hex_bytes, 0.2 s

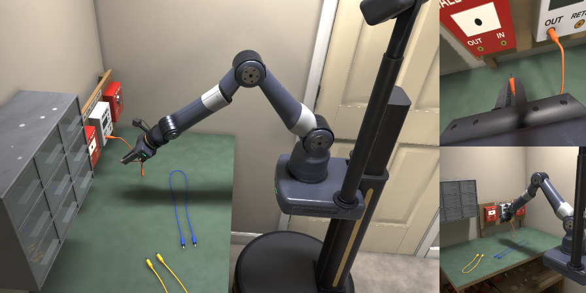R -303 893 1102, -74 67 1, -1 -3 100, 11. Base. Camera 1065, 3 60 80, 100 -4 0

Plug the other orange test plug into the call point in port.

97C7EF8617B782487AFFF800800800
